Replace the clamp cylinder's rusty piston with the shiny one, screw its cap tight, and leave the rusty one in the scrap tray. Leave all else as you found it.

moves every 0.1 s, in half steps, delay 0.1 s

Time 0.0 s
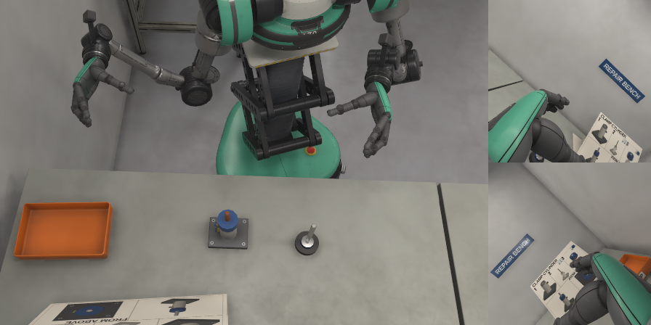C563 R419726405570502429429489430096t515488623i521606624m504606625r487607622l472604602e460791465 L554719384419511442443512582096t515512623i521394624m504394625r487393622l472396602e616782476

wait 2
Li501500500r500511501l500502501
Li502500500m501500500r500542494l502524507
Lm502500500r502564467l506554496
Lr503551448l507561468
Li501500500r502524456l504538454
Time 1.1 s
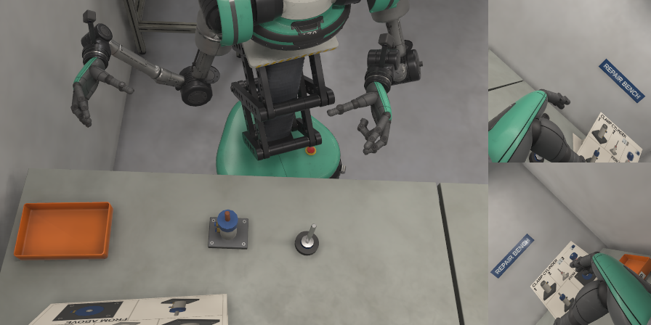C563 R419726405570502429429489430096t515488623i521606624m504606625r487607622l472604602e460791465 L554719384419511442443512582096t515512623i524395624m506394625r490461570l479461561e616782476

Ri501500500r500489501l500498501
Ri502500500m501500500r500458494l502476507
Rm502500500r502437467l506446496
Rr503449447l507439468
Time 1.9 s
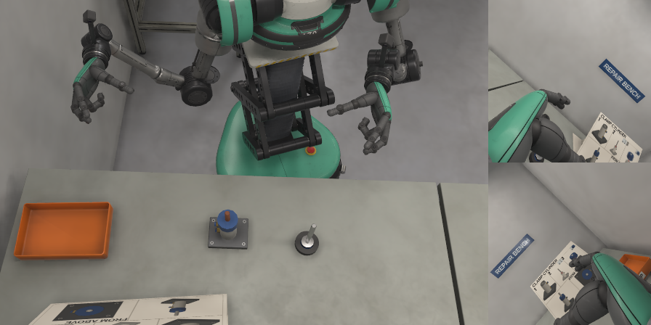C563 R419726405570502429429489430096t515488623i524605624m506606625r490539570l478539564e460791465 L554719384419511442443512582096t515512623i524395624m506394625r490460566l479461559e616782476

R511500495497496506500t500506501i500491501m500494500l501500497 L504500501497502494500t500494501i500509501m500506500
R529500486494490511500t500511501i500486501m500488500 L511500503495506486500t500489501i500514501m500512500
R546498478488484517500t500511501i500488500m500488500 L518500505493510476500t500489501i500512500m500512500
R559498474485480522500t500512500i500490499m500488500 L523502503492512472500t500492500i500503499m500511500
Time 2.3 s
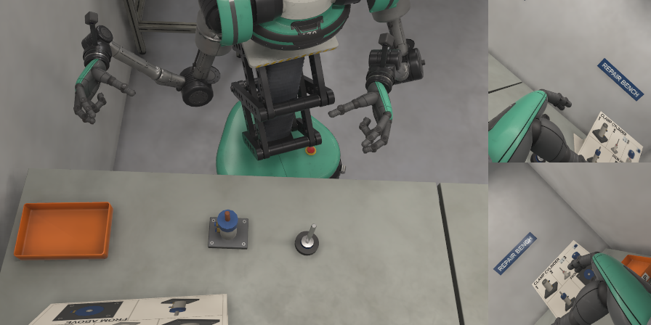C563 R423726403573504432433483427085t515496624i524594626m506598625r490540566l479539560e462791463 L555720385418515444447517583085t515504624i524407626m506402625r490460566l479461559e622779477

R566498470484478527500t500513500i500489500m500488500 L524502505491512467500t500494500i500503500m500505500
R567498469484478527500t500513500i500488500m500488500 L525500506489514466500t500497500i500501500m500501500
R566498470484478527500t500513500i500487500m501488500 L524500508489514466500t500489501i500507501m500504500r500500498l500499499
R566498470484478527500t500511500i500489500m501488500 L525502506489514466500t500499500i500501500m501500500r500500499l500499500
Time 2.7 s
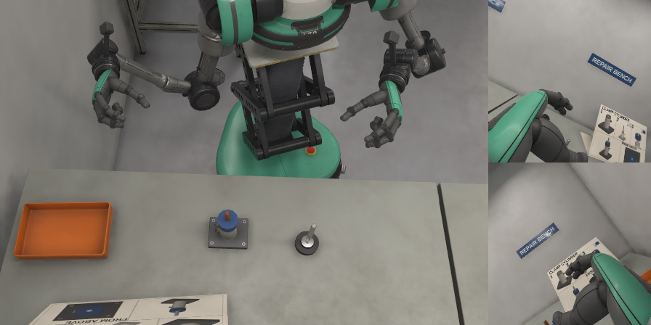C563 R437726397582510443450463421056t515511624i524580625m506583625r490540566l479539560e466792460 L560721386419531450461535585072t515497624i524410625m506409625r490460566l479461559e636770480

R566498470484478527500t500510500i500495500m500493500 L523502506489514466500t500492500i500503500m500504500r500500499
R566498470484478527500t500502500i500497500m500495500 L523500506491514467500t500503500i500498500m500499500r500500501l500500501
R567498472484478527500t500502500m500497500e508496476 L523500506492514466500t500503500i500498500
R568498470484478527500t500502500i500498500l500500499 L523502506491514464500m500499500
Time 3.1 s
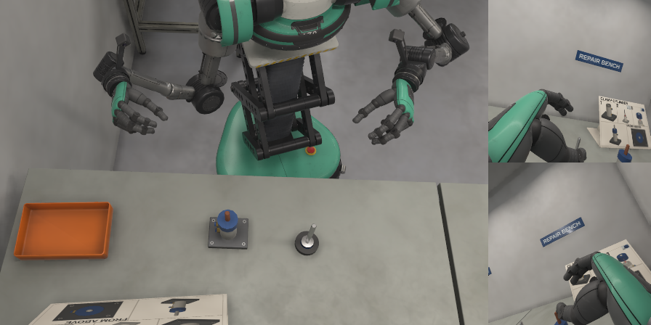C563 R452726391587521455472446420038t515520624i524572625m506573625r490540566l479539560e468791456 L565722387424547455479548585066t515493625i524412626m506411625r490460566l479461559e646758483

R567498469484478527500t501513498i499493499m500494498r500500498l500500498 L523502506489514466500
R566498470484478527500t500503500i500499500m500498500r500499500l500500499 L525502506491512467500
R566496470484478527500t500499500i500502500m500501500r500500501l500500501e475492497 L523500506491512467500
R568496470484478527500r500500501l500500501e468490498 L521502507489514466500
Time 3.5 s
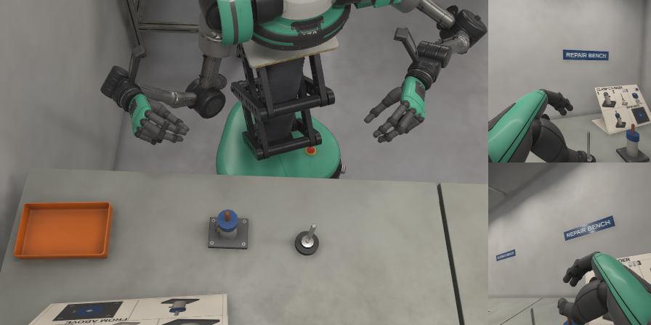C563 R466727385588533467496434425027t516527624i523568625m507569625r490540565l479539559e466790453 L570723389434562458500557582070t515496625i524411626m506411625r490460566l479461560e652749486

R568498470485478525500 L521502507489514466500
R567498472485478525500 L521504507491514467500
R568496470484478527500 L523504506491514467500
R568496470483478525500 L523504506489514466500
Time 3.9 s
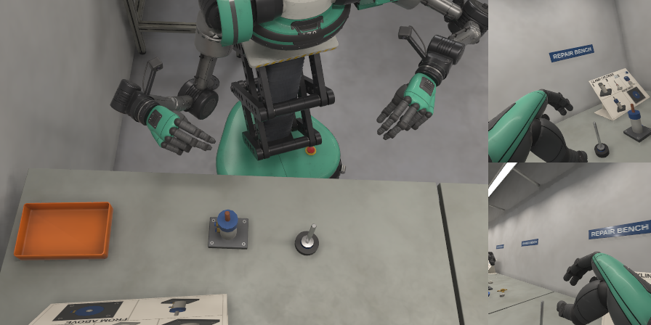C563 R480727380585547477522428434034t515523624i523571625m507572625r490540566l478539560e462787448 L575724390446574459523560577070t515496625i524411626m506411625r490460566l479461560e655743487

R568496470483478525500 L521502507491514464500
R568496470484478527500 L520502509491514464500
R568496470484480527500 L520504506489512466500
R568496470484480527500 L520504506489512466500
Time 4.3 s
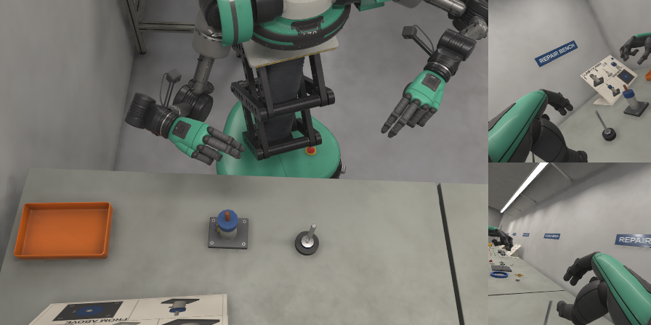C563 R495727374578560484546427449034t515523624i523571625m507572625r490540566l478539560e459781439 L580725392462582458545556569070t515496625i524411626m506411625r490460566l479461560e656740487

R570496472483478525500e502466448 L521504507491514467500
R570496472483478525500e508464448 L521504507491514467500
R570496472484480527500e508460448 L521506507489514466500
R570496472484480527500 L520504509491514464500
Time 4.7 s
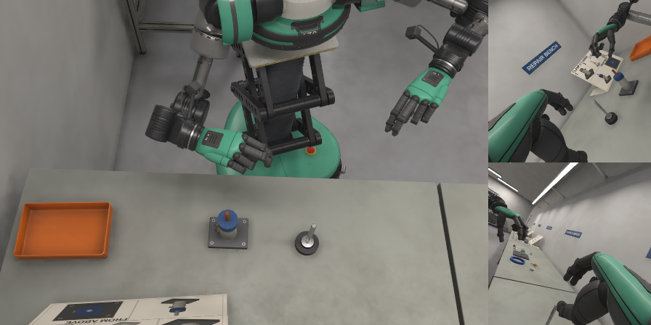C563 R509727368568572488566433467034t515523624i523571625m507572625r490540566l478539560e460773428 L585727393478586454564548560070t515496625i524411626m506411625r490460566l479461560e656737488

R563498476485480522500 L520506509492512466500
R553496480487484518500 L521506507491512467500
R536496485490490513500 L518506507491512470500
L515504507492510474500
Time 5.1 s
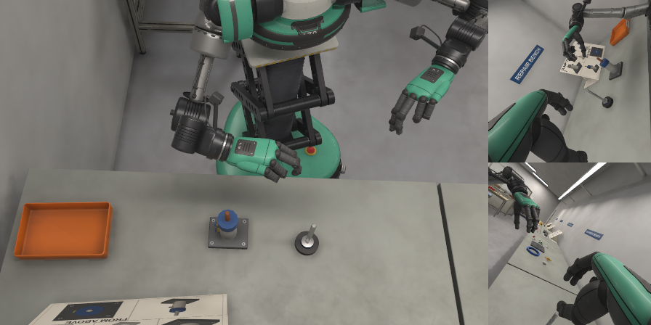C563 R521727363557581489580442483034t515523624i523571625m507572625r490540566l478539560e462766420 L590728394495586449579534550070t515496625i524411626m506411625r490460566l479461560e657735488

L508502506496508482500
L504500504
hold
hold
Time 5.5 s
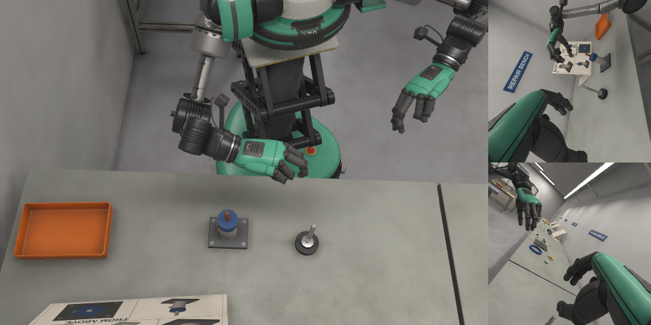C563 R522727363556582488580443484034t515523624i523571625m507572625r490540566l478539560e462766420 L592728395502585447585526546070t515496625i524411626m506411625r490460566l479461560e657735488

hold
B501499496
B504497486
B508493473
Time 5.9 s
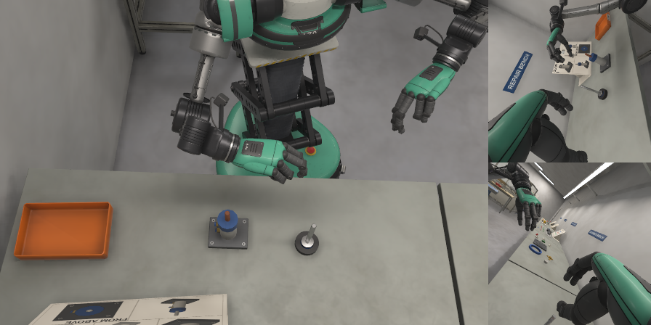C563 R520727363556582487580443483034t515523624i523571625m507572625r490540566l478539560e461766420 L590728394501585447586527544070t515496625i524411626m506411625r490460566l479461560e657735485

B512490460
B515486448
R497502497 L496500496 B518484437
L496500499499500499500 B520482430
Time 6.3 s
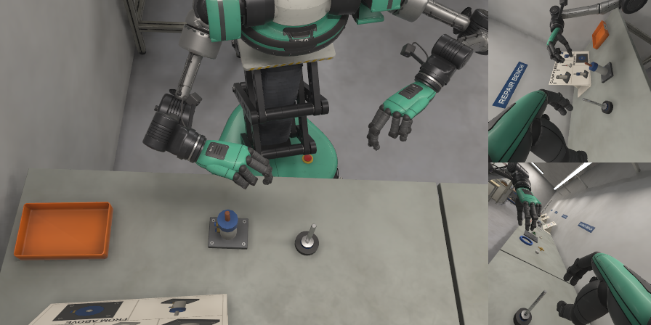C563 R496727358554582479577443471034t515523624i523571625m507572625r490540566l478539560e446766424 L570729379493585448591527532070t515496625i524411626m506411625r490460566l479461560e649735460

L497498500 B521480425
B521479422
B522480422
B521481425
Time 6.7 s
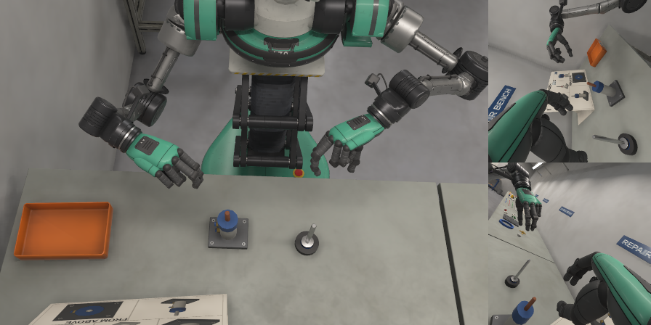C563 R459727358548582468568442455034t515523624i523571625m507572625r490540566l478539560e425766434 L536729362482585450596526511070t515496625i524411626m506411625r490460566l479461560e631735424

B519482431
B517484439
B515487450
B511490462
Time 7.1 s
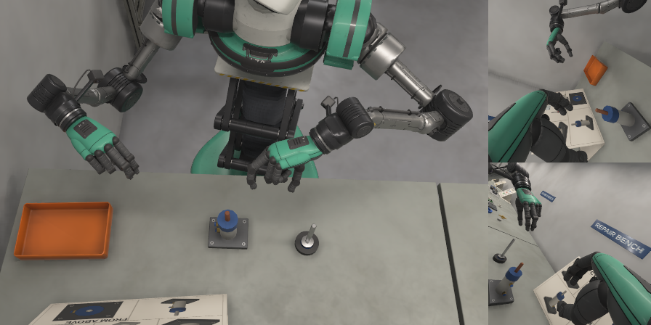C563 R429727365542582460559442444034t515523624i523571625m507572625r490540566l478539560e410766445 L506729355474585454596526493070t515496625i524411626m506411625r490460566l479461560e610735399

B507494475
hold
hold
hold
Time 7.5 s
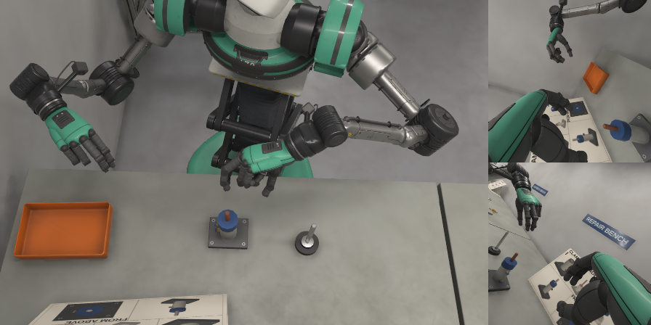C563 R422727367540582458557442441034t515523624i523571625m507572625r490540566l478539560e406766448 L498728354472585455596526489070t515496625i524411626m506411625r490460566l479461560e605735393

hold
hold
hold
hold
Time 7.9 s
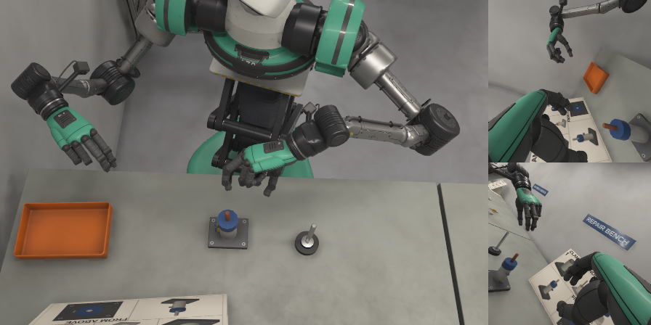C563 R422727367540582458557442441034t515523624i523571625m507572625r490540566l478539560e406766448 L498729354472585455596526489070t515496625i524411626m506411625r490460566l479461560e605735393

hold
L493504496504502496500
R499502501 L483512491511504492500
R484512504 L473522487519508488500
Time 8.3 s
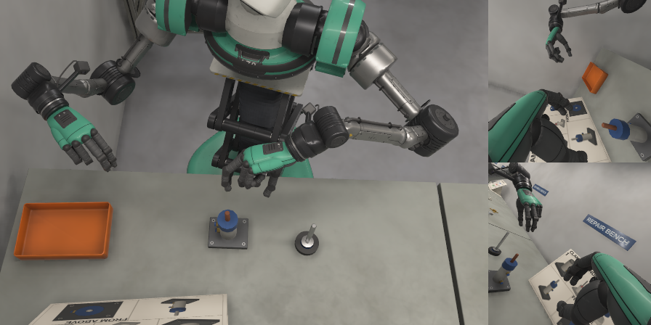C563 R423727368539582458557442441034t515523624i523571625m507572625r490540566l478539560e406766448 L497730353474587459596524489070t515496625i524411626m506411625r490460566l479461560e602735391

R470522509 L471526484522510485500
R463528511 L468532484522510482500
R466526511 L471534487523510481500
R480516508 L475538488524510482500
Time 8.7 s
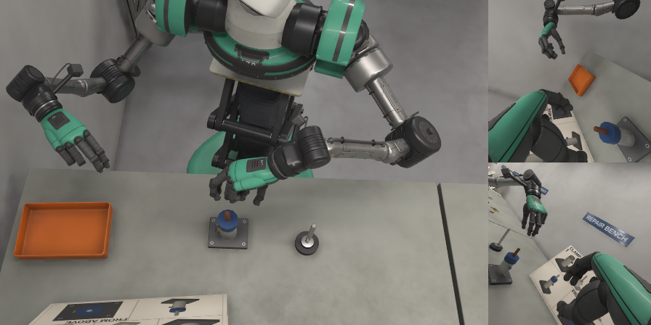C563 R416733369540582458557442441034t515523624i523571625m507572625r490540566l478539560e406768452 L491737351483595475598514485070t515496625i524411626m506411625r490460566l479461560e590736384

L479540487524510482500
R500500500 L483540488524510482500
L486540491522510482500
L489536494519508485500
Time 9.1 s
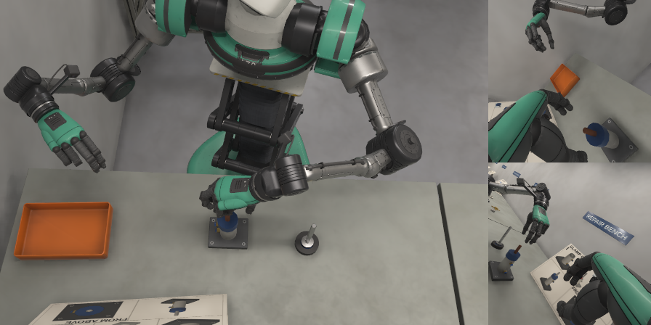C563 R415733370540582458557442441034t515523624i523571625m507572625r490540566l478539560e405768452 L488746349495600493598504479070t515496625i524411626m506411625r490460566l479461560e579736380

L492528497514508489500
L496514499506522494500
L500504500501540499500
L500498500500558500500
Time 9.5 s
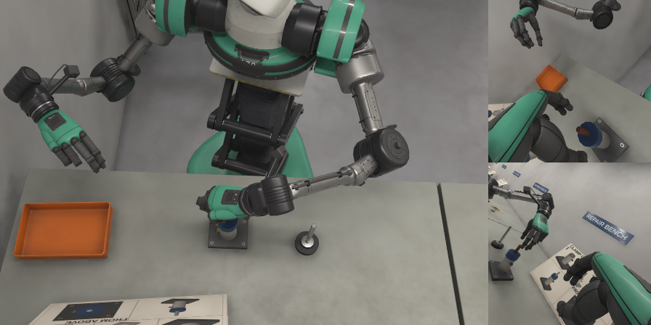C563 R415733370540582458557442441034t515523624i523571625m507572625r490540566l478539560e405768452 L487749349500600500593500463070t515496625i524411626m506411625r490460566l479461560e572736378

L500498500499572501500
L500500500499578501500
L499500501500580500500e432458490
L499500501500580500500e437438492
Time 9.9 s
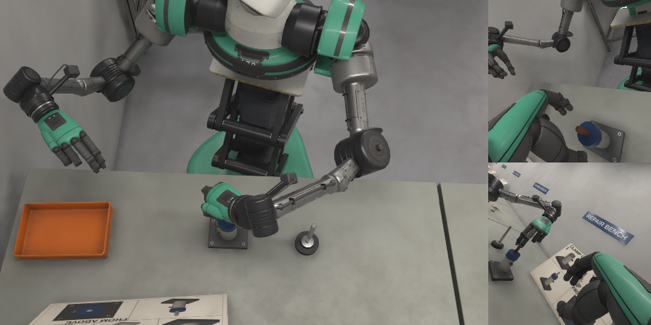C563 R415733370540582458557442441034t515523624i523571625m507572625r490540566l478539560e405768452 L487750349500600500560500420070t515496625i524411626m506411625r490460566l479461560e559731376

L500498500499578501500e442430497
L500500500499564501500e452436502
L500500500499546499500e462444503
L500500500499524499500
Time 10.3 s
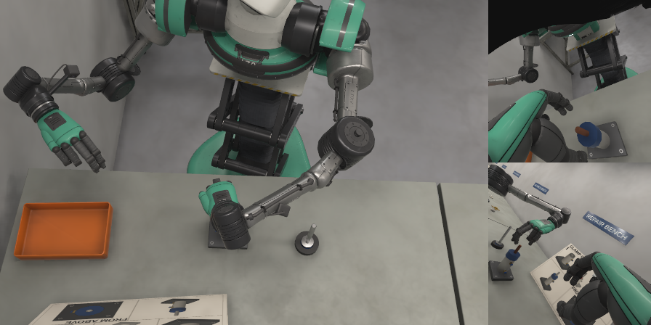C563 R415733370540582458557442441034t515523624i523571625m507572625r490540566l478539560e406768452 L487749349500600500518500402070t515496625i524411626m506411625r490460566l479461560e549718376

L500498500
hold
hold
L500522503t500498500i500502500m500503500
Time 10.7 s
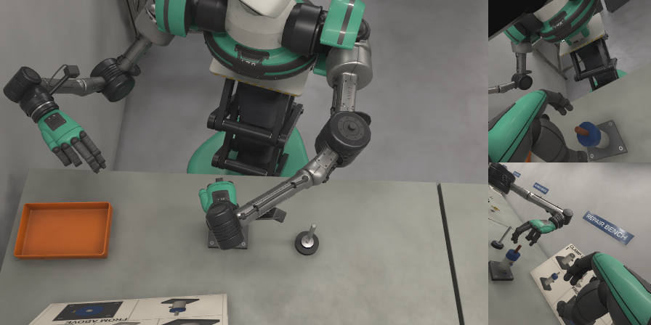C563 R415733370540582458557442441034t515523624i523571625m507572625r490540566l478539560e405768452 L487749349500600500514500401070t515496625i524411626m506411625r490460566l479461560e548717376

L500544506t500496500i500504500m500505500e514518497
L501560504m500505500e514524497
L501560501t500496500i500504500e510526499
L501554501t500500499i500500499m500501500e508524500
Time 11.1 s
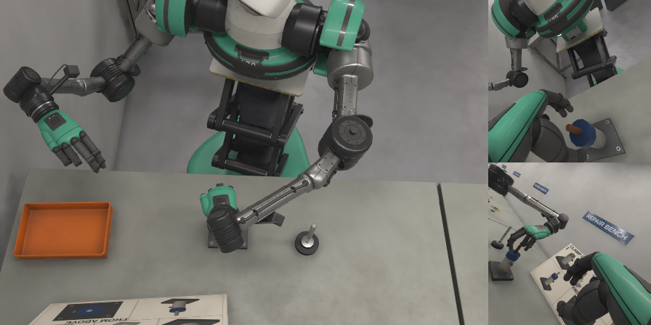C563 R415733370540582458557442441034t515523624i523571625m507572625r490540566l478539560e405768452 L487760349500600500515500401062t515492625i524415626m506416625r490460566l479461560e551721375

L501544501t500490499i500504499m500505499r500500499l500500499
L500524500t500499500i500501500m500501500r500501500l501500500
Lr500501500
Lt500503500r500500501
